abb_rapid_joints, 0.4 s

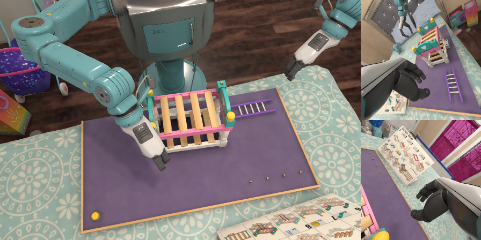R joints 130 28 -102 78 90 -58 32, 697 -111 261, 3 2 -100, 93 37 3, 34, tips 15 23 124, 24 71 126, 7 71 125. L joints 116 77 -75 100 116 -81 -32, 513 346 263, 0 0 -100, -50 86 0, 26, tips 15 -26 124, 24 -67 126, 6 -67 125. Torso joints 122. Base. Camera 916 -65 876, -45 5 -89, 18 98 -3
T_ROB_R: MoveAbsJ [130.3,28.0,-102.0,78.0,90.0,-58.0,32.3], vmax, fine, tool0;
T_ROB_R: g_MoveTo 33.6;
T_ROB_R: Set_thumb [15.2,22.5,124.0];
T_ROB_R: Set_index [23.9,71.0,125.6];
T_ROB_R: Set_middle [6.6,71.2,125.2];
T_ROB_L: MoveAbsJ [116.2,76.6,-74.8,100.5,116.2,-80.7,-32.3], vmax, fine, tool0;
T_ROB_L: g_MoveTo 25.9;
T_ROB_L: Set_thumb [14.9,-26.3,123.9];
T_ROB_L: Set_index [23.7,-67.4,125.6];
T_ROB_L: Set_middle [6.2,-67.1,125.2];
Set_torso [122.0];
Set_base [0.0,0.0,0.0];

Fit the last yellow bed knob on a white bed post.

T_ROB_R: MoveAbsJ [129.7,32.3,-105.6,68.2,86.6,-61.2,36.7], vmax, fine, tool0;
T_ROB_R: Set_thumb [14.6,22.0,124.1];
T_ROB_R: Set_index [23.9,70.9,125.6];
T_ROB_R: Set_middle [6.5,70.6,125.2];
T_ROB_L: MoveAbsJ [115.9,76.6,-75.0,100.5,116.1,-80.4,-32.4], vmax, fine, tool0;
T_ROB_L: g_MoveTo 26.4;
T_ROB_L: Set_thumb [15.0,-26.2,124.4];
T_ROB_L: Set_middle [6.2,-67.6,125.2];
Set_torso [124.3];
